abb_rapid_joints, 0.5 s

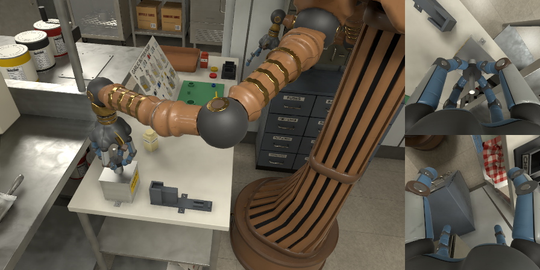R joints -74 -48 77 122 47 -96 58, 459 -487 99, 10 0 -100, 73 -68 7, 195, tips 0 -110 179, 109 0 179, 0 109 179, -109 0 179. L joints 88 80 -101 95 78 -80 -57, 541 660 173, 0 1 -100, -40 91 1, 38, tips 0 26 179, 28 0 178, 0 -31 179, -29 0 178. Torso joints 448. Base. Camera -80 1126 926, 39 -65 -65, -84 -54 4
T_ROB_R: MoveAbsJ [-73.6,-48.3,77.5,121.5,47.0,-96.5,58.2], vmax, fine, tool0;
T_ROB_R: g_MoveTo 195.4;
T_ROB_R: Set_thumb [0.0,-109.6,178.9];
T_ROB_R: Set_index [109.4,0.0,179.0];
T_ROB_R: Set_middle [0.0,109.4,179.0];
T_ROB_R: Set_ring [-109.4,0.0,179.0];
T_ROB_L: MoveAbsJ [88.4,80.0,-101.5,95.2,78.4,-79.6,-57.3], vmax, fine, tool0;
T_ROB_L: g_MoveTo 37.6;
T_ROB_L: Set_thumb [0.0,26.1,178.9];
T_ROB_L: Set_index [27.8,0.2,178.3];
T_ROB_L: Set_middle [0.1,-31.0,178.7];
T_ROB_L: Set_ring [-29.4,0.0,178.0];
Set_torso [447.8];
Set_base [0.0,0.0,0.0];

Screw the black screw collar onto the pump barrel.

T_ROB_R: MoveAbsJ [-73.6,-48.4,77.5,121.6,47.0,-96.6,58.3], vmax, fine, tool0;
T_ROB_L: MoveAbsJ [87.4,82.6,-104.4,94.7,81.0,-76.4,-111.0], vmax, fine, tool0;
T_ROB_L: g_MoveTo 22.6;
T_ROB_L: Set_thumb [-1.0,3.8,166.7];
T_ROB_L: Set_index [-2.2,2.0,160.3];
T_ROB_L: Set_middle [-0.2,1.6,160.3];
T_ROB_L: Set_ring [2.5,-2.2,159.2];
